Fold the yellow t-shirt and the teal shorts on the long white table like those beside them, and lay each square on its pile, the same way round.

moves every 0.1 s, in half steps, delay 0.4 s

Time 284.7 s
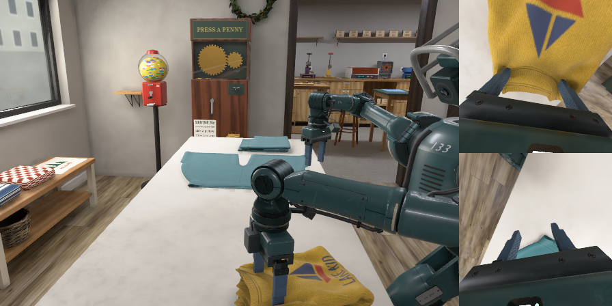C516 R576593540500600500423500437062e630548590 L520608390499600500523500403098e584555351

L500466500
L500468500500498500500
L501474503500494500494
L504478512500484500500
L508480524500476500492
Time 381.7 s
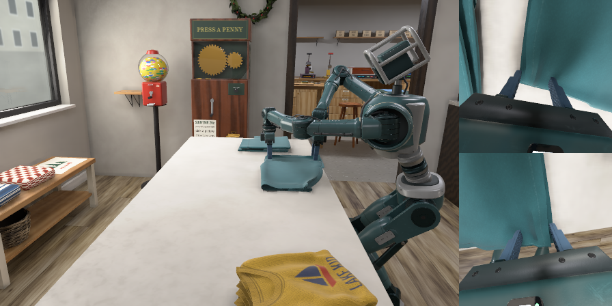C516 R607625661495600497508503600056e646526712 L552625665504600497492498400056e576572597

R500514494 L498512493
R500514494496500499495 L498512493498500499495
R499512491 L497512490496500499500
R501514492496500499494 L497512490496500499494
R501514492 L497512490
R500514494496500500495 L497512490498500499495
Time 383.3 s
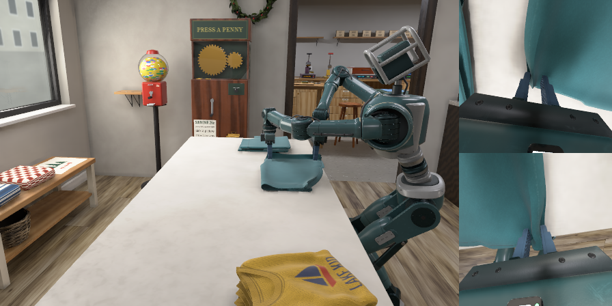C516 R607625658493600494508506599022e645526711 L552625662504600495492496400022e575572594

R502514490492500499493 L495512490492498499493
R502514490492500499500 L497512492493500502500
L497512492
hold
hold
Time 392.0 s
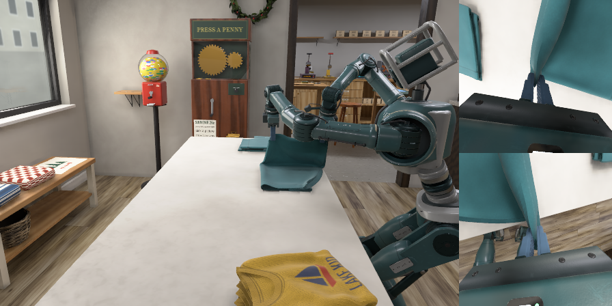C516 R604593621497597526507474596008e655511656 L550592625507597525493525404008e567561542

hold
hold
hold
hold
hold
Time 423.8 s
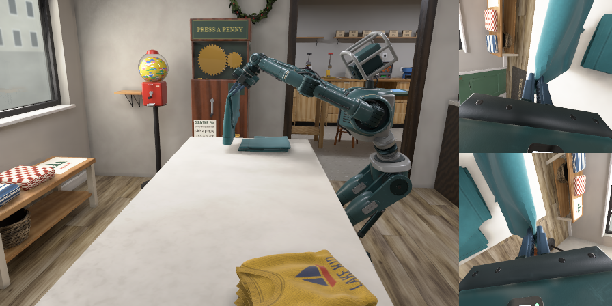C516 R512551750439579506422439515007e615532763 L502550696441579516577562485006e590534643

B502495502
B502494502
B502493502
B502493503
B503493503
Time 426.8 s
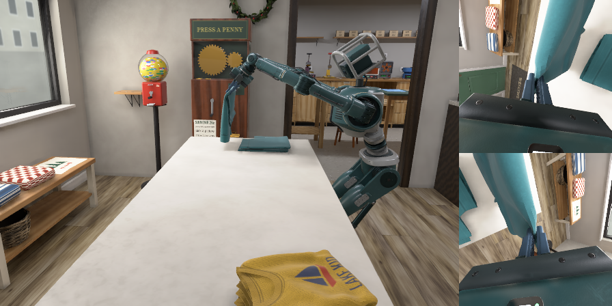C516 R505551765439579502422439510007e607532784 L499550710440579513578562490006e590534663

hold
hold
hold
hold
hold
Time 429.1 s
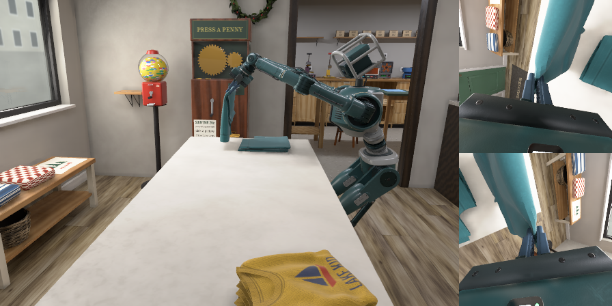C516 R505551766439579502422439510007e607532785 L499550711440579513578562490006e589534663

R500534496500498506500 L502536494502498505500
R508538495500498504500 L509538493
R519540496 L517538494501498503500
R526540495499498502500 L526538495
R530542494 L532540495
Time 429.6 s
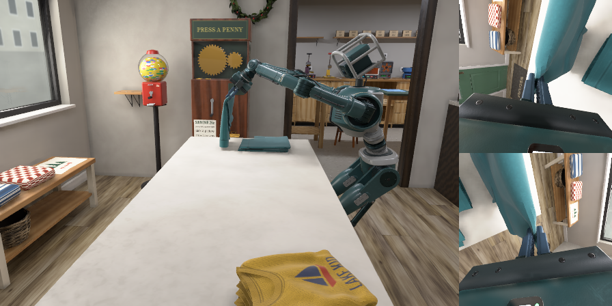C516 R503558764435576501424436507007e607535790 L498558709436576512576565493006e588537656

R536542496499498502500 L536540496501500503500
R537538497 L537540497502502501500
R542536497498498499500 L540538496
R545536496 L543538495
R548534497497498497500 L547534494503500497500
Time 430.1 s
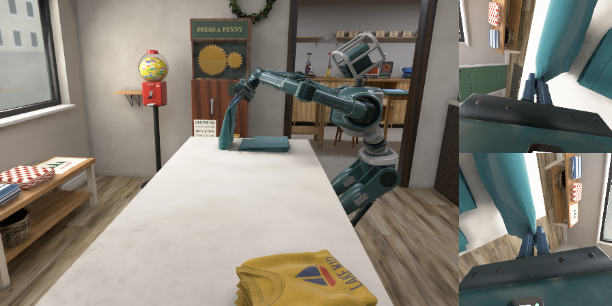C516 R508569763433575500426433507007e609537800 L503569708434575511574566494006e588541645

R551530496498496495500 L551530496502502494500
R553530497498498495500 L553528495502502494500
R553530497498498495500 L553530495502502494500
R553530495498498495500e519498524 L553530495502502494500
R555530495498498495500 L553530495502500494500
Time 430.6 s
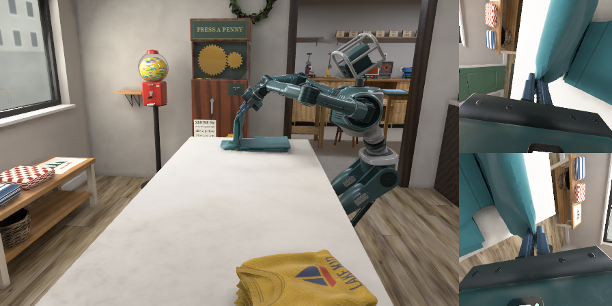C516 R520580762433575498425434507007e614539811 L515580707435575513575566494006e589544635

R555528495498498495500 L553528495502500494500
R555530497500498494500 L553528495500502494500
R553528495500498494500 L553528495500502494500
R553528495498498495500 L553530495502500494500e509502482
R553528497498498495500 L552528494502500494500
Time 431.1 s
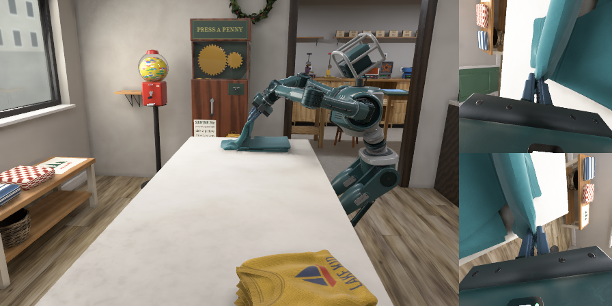C516 R533587761436577496423437507007e619539818 L528587706438577516577563493006e591546627

R551528496498498495500 L551526496
R549528495498498495500 L549528495500500494500
R546528496498498493500e511502511 L547528494501500492500
R546526496498498493500 L545528496500502494500
R545524496498500493500 L545528496500502494500
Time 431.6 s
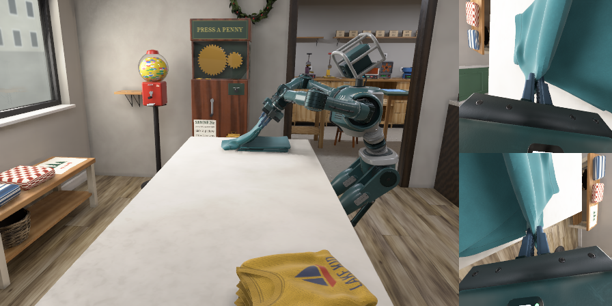C516 R549595759440580493420441507007e624541824 L544595704443580517580559493006e594548621

R542524497 L542526497500500494500
R540524496500498496500 L540522496500500494500
R539522498500498494500 L538520495
R537520499 L536520496500500496500
R533518498500500496500 L533518498500500494500
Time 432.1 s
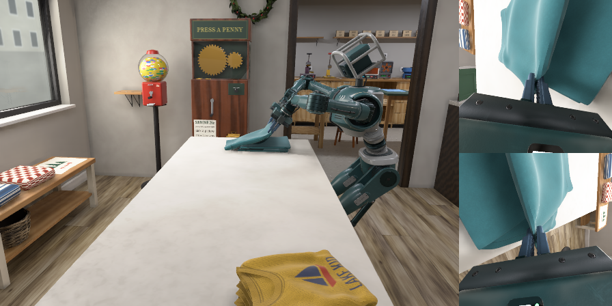C516 R562603758445583491417445508007e627543827 L557603703447583518583555492006e595550618

R531516497500500496500 L531516497
R527514497 L527514497
R524512499499500497500 L522510498499500497500e500498500
R515506499e504496501 L515506499e500494500
hold
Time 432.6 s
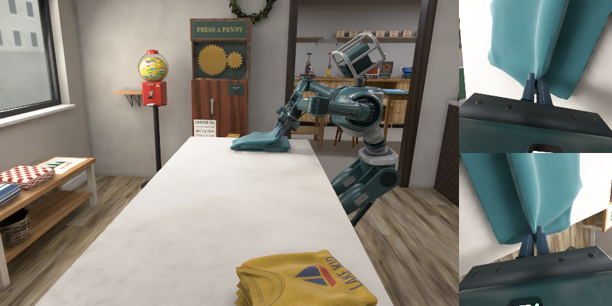C516 R572608757448585491415448508007e628546830 L567608702451585518586551492006e595553617

hold
hold
hold
hold
R504500500500498496500 L503500499500500496500
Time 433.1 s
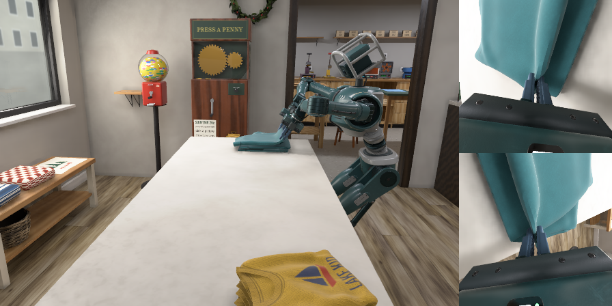C516 R577611756449586490414450508007e629546830 L572611701452586518586550492006e595553617

R507502498501498492500 L507502498499500491500
R509502499500500489500 L509502499500498489500
R511502500499500487500 L511504498501500487500
R513504501499500485500 L513504499499500485500
R513504499499500485500 L513504499498500484500
R513504499499500485500 L513504499498500484500
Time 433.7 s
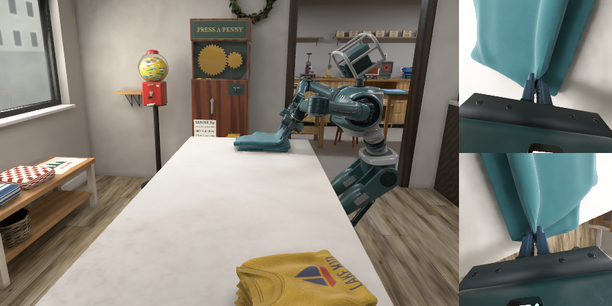C516 R577611756452587490412452507007e629546830 L572611701454587518588548492006e595553617

R513504499499500485500 L513504499499500485500
R513504499499500485500 L513504499499500485500
R513504499499498487500 L513504499499500485500
R511502500498498489500 L511502498499500487500
R509502499500500489500 L507502498499500491500
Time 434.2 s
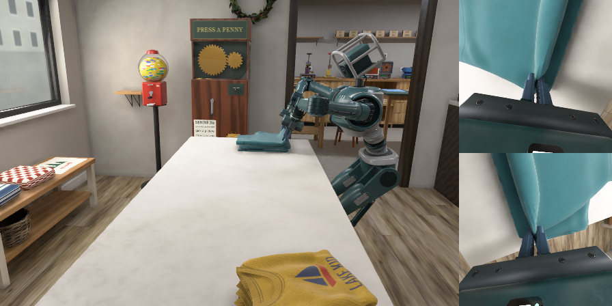C516 R580612756463592489407464508007e628545829 L575612701466593517593536492006e595553617

L504502500
R502500501499500497500
hold
hold
R489490500501500503500 L489490500499500502500
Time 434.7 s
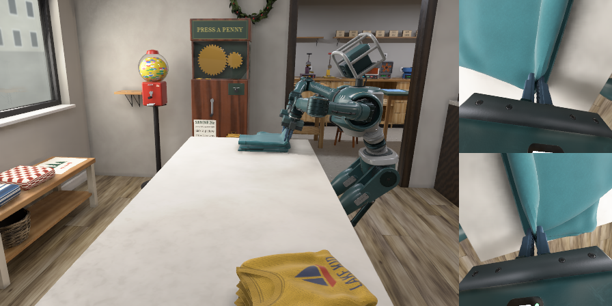C516 R583613756474596488403475508007e628545829 L578613700477596516596525491006e595553617

R476478501501500509500 L476476501500500506500
R464466504501500513500 L467466502502500511500
R460460504501500513500e503484497 L460460504501498513500
R454456504501500515500e502480494 L452456503501498515500e502476505
R449454504500500517500e502482494 L449454504502500518500
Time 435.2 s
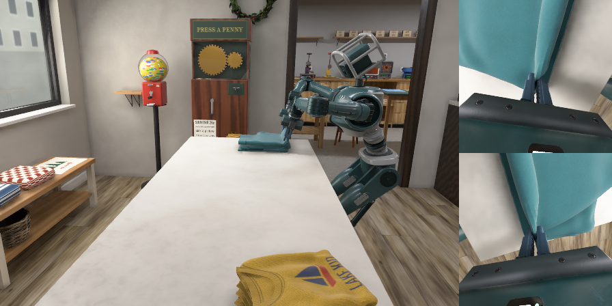C516 R582611756473596488404474508007e628545829 L577611701476596516596526491006e595553617

R449452504502500518500 L448452506502500518500
R449452504502500516500 L448452506502500518500
R451456505501500515500 L454454504502500518500
R455460504501498515500 L456458503501500515500
R463464503501500513500 L463464503501500513500
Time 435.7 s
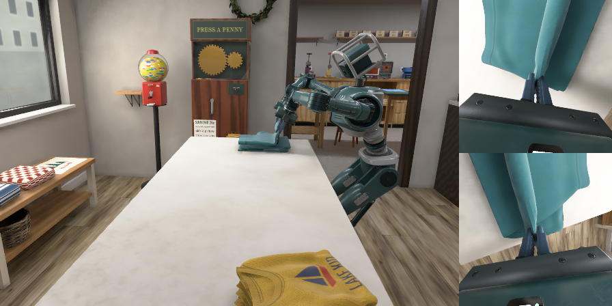C516 R570600757460591489408461508007e628541828 L565600702463591517592539492006e596548618

R471472502500500511500 L469472503500500511500
R485484501 L482484502
R495494502501500503500 L496494500501500503500
hold
hold
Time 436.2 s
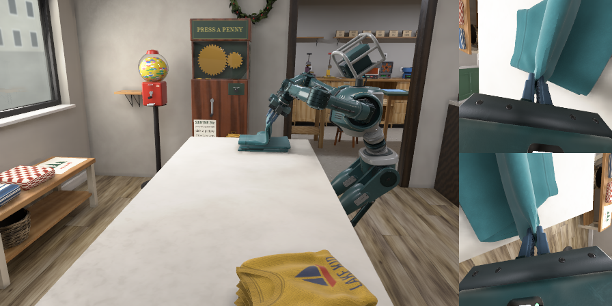C516 R558589758449585491414449507007e627538826 L553589703451585518586551492006e596545619

R500502500499500502500
hold
R494494500499500502500 L494494500501500503500
R482482502500500506500 L482482502502500507500
R471470502502500511500 L471470504500498511500
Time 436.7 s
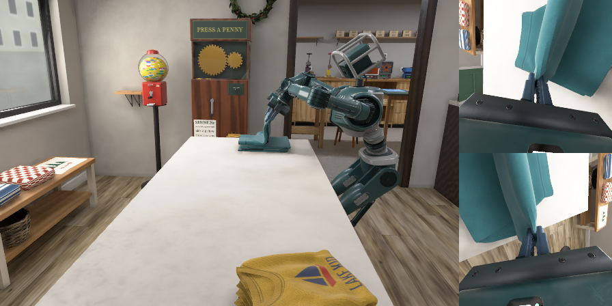C516 R557588758447584491415447507007e627538826 L552588703449584519585553492006e596545619

R464460504501500513500 L463460503501500515500
R456452503501500515500e498484489 L456454503502500518500
R452448503502500518500e498484489 L452450503502500518500e501482509
R451446505501500520500e494488487 L451446505502500518500
R449444504501500520500e494488487 L448444506502500518500
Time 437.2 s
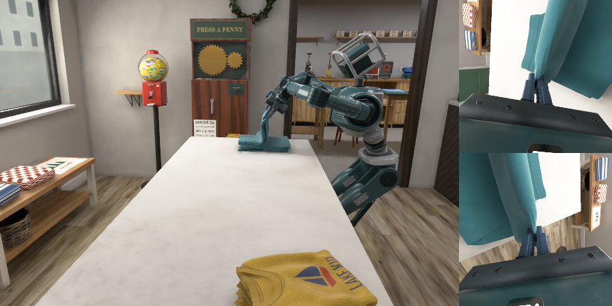C516 R552583759442581491418443507007e627537825 L547583704445581519582557493006e596544620

R447444503502500518500 L449444504502500518500
R449444504501500515500 L451444505501500515500
R454448504501500515500 L453446506501500515500
R457452505501500513500 L455450504501500513500
R463456503501500513500 L463456503502500511500
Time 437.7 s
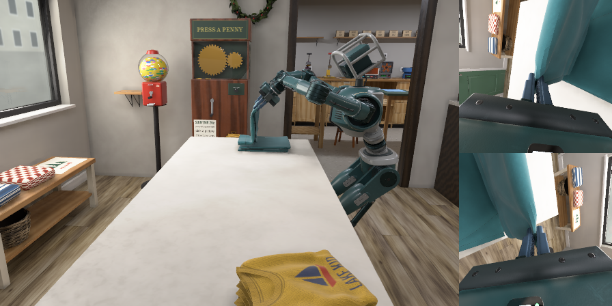C516 R539569760430571492428431506007e626534822 L534569705433571520572569494006e596540623

R467462502500500511500 L469464503502500511500
R478474500500500506500 L480474503
L491488501500500504500
R500498500
hold
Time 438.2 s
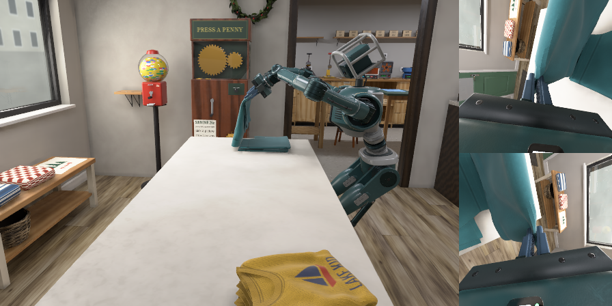C516 R527556761422563493437423505007e623532817 L522556706425563521564577494006e594537628

R500500500499500502500
hold
hold
hold
hold
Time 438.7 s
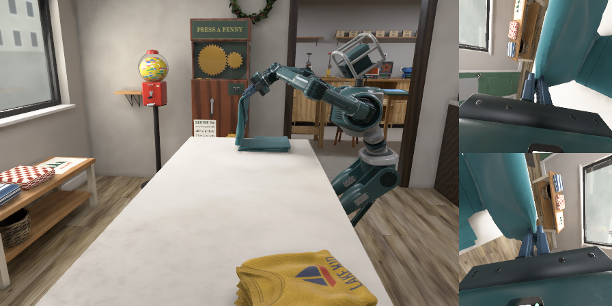C516 R525554761421562493438422506007e622531816 L520554706424561521561579494006e594536629

hold
hold
hold
hold
hold
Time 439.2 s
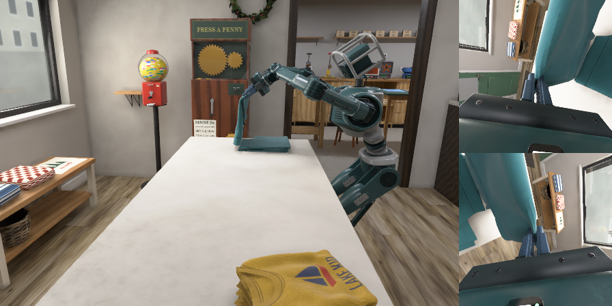C516 R525554761421561493438421506007e622531816 L520554706424561521562579494006e594536629

hold
hold
hold
hold
hold
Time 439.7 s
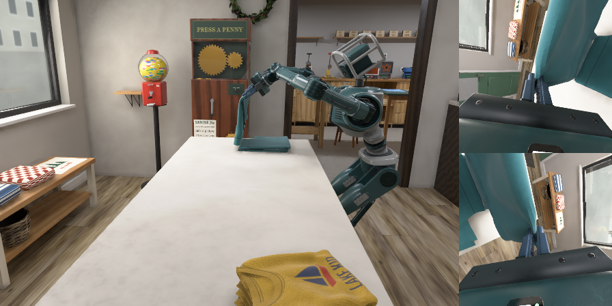C516 R525554761421561493438421506007e622531816 L520554706424561521562579494006e594536629

hold
hold
hold
hold
hold
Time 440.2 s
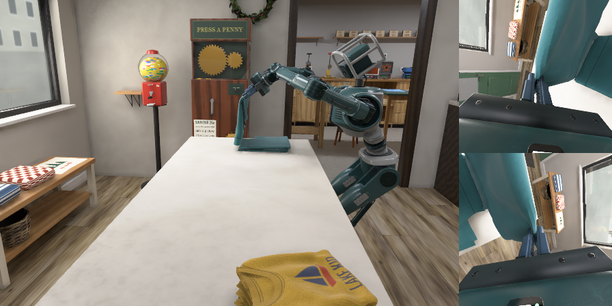C516 R525554761421561493438421506007e622531816 L520554706424561521562579494006e594536629

hold
R484496502501500503500 L483498500501500503500
R464494504500500504500 L464496504500500504500
R449496504500500506500 L451496505500500506500
R442496506499500508500 L443496504502500507500
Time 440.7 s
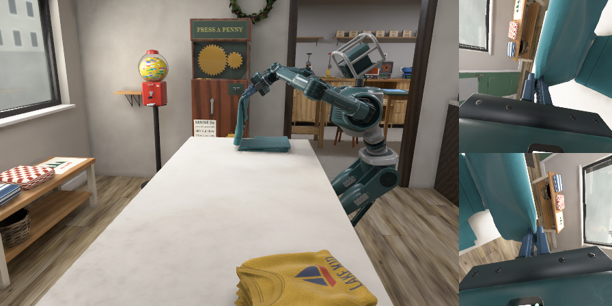C516 R525554761421561493438421506007e622531816 L520554706424561521562579494006e594536629

R438496504501500509500 L438498506502500507500
R434496505501500509500 L433498507501500509500
R431502506501500509500 L431502506500500511500
R433506507501500509500 L434506505501500509500
R438512506501500509500 L438512506501500509500
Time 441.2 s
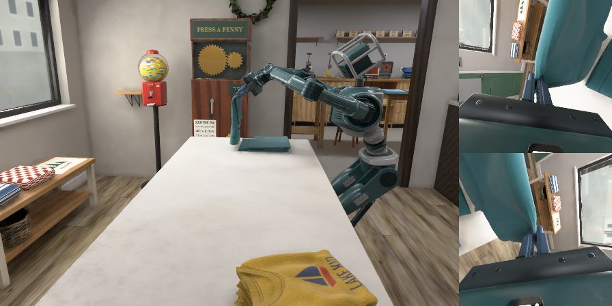C516 R515554763419559493441419506007e618533812 L510554707422559521559581495006e592538633

R442518506501500509500 L444518506501500509500
R452520503501500509500 L453520506501500509500
R464516504500500506500 L463518503
R489512502 L487514499
R509512499e506494513 L511510500
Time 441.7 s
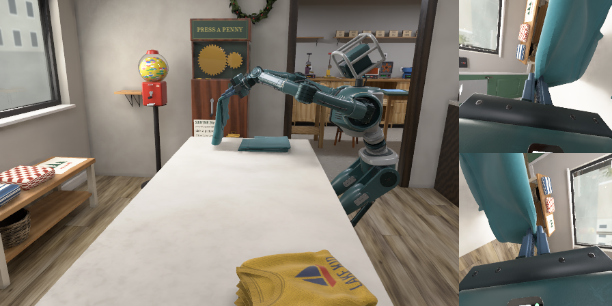C516 R495556764415553494447415505007e609538801 L490556709418553522553585495006e588542644

R522512498 L523512496
R527514497500500500500 L527516497
R528520500499500497500 L529518498501500498500
R530520499499500497500 L530520499500500496500e507494477
R533522498499500497500 L531522497
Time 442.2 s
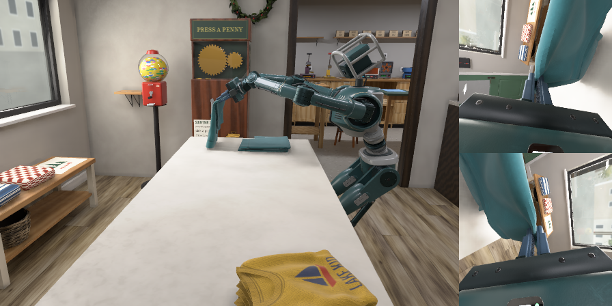C516 R491561765414550494450414504007e606542798 L486561710416550522550586495006e586545647

R535526498500500496500 L534524496499500497500
R536528496 L536528496500500496500
R536530495500500496500 L536530496
R537534497500500496500 L536534496500500496500
R537538497500500496500 L536536496500500494500
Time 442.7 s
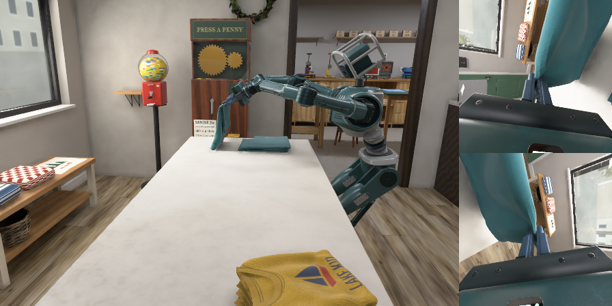C516 R499566764415552494448415505007e610541805 L494566709417552522552585495006e587545640

R537538497500500496500 L537536497500500494500
R537536497500500494500 L540536496500500496500
R540528496500500494500 L541528494500500496500
R544518497500500496500 L543518495500500496500
R548510497500500496500 L546510496500500494500
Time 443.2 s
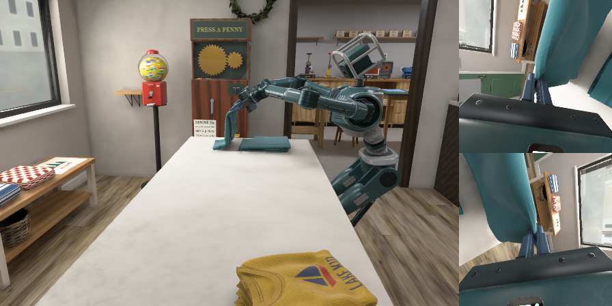C516 R508574763417555493445417505007e614542812 L503574708420555521556583495006e589547633

R549506495500500494500e519488518 L548506497500500494500
R549504495500500494500e520486516 L549506495500498494500
R549504495500500496500e521490519 L549506495498500495500
R548506499498500495500 L546504496498500495500
R544504497500500496500 L545504496500500496500
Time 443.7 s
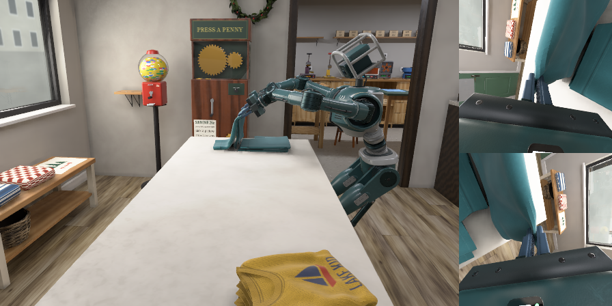C516 R520581762420559493440420505007e618543818 L515581707422559521560580495006e591549627

R540504496500500496500 L540504496501500496500
R538504495500500496500 L538502495500500496500e508490490
R535504498500500496500 L535502498500500496500e507488492
R531502497 L531504497
R527502497500500496500 L527504496499500497500
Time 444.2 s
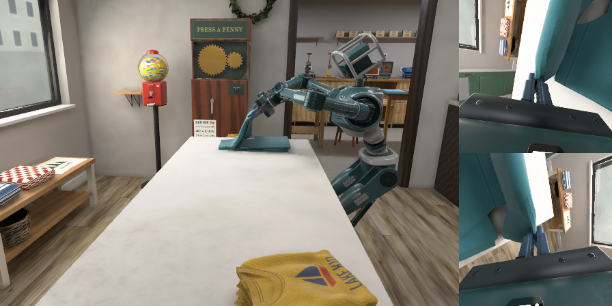C516 R534582761423563493436423506007e623541822 L529583705425563521564577494006e593548623

R522502498 L522500498500500496500
R513500499 L513500499
L504500500
hold
hold
